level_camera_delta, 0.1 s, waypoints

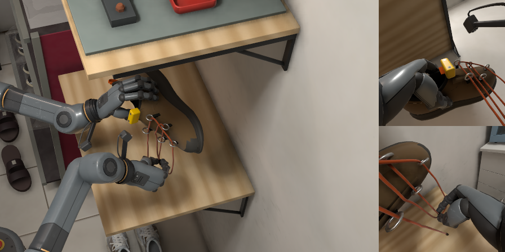R -2 1406 902, 22 61 76, 83 29 -47, 0, tips 14 38 122, 24 52 124, 6 44 69, -13 40 61. L -32 1283 1003, 98 19 9, -18 98 -9, 58, tips 17 -9 124, 27 -81 125, 6 -85 125, -16 -88 121. Camera 1558, 4 81 59, 100 -5 0

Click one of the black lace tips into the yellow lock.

R500500500500499499500t507519493i498482491m500500497r500501497 L500499500500501499486t506449484i500528494m500515498r494507500
